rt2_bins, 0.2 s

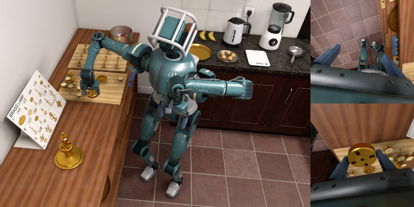R 253 -437 163, -26 -17 -95, 57 -82 -2, 72. L 382 228 443, 0 0 -100, 0 -100 0, 110. Base. Camera 1208 657 1407, -62 -39 -68, -57 82 4

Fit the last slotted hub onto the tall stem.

0 173 138 144 128 127 176 112 128 128 128 128 128 128 0 128 128 128
